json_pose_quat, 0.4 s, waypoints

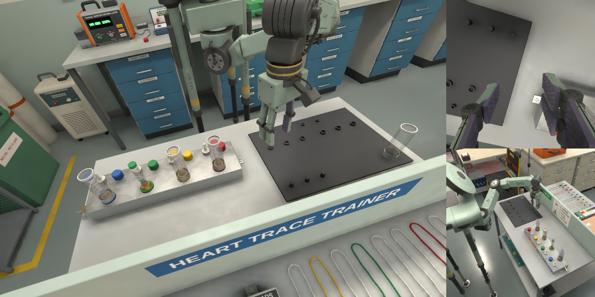R 704 14 188, 0 -1 -100, 27 -96 1, 50. Base. Camera 1040 -175 521, -69 11 -71, 26 96 -11
{"arm": {"position": [0.704, 0.014, 0.188], "rotation": [0.003, 0.990, 0.138, 0.000], "gripper": 0.050}, "base": [0.000, 0.000, 0.000]}

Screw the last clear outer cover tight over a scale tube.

{"arm": {"position": [0.727, 0.167, 0.178], "rotation": [0.000, 0.990, 0.139, 0.000]}}
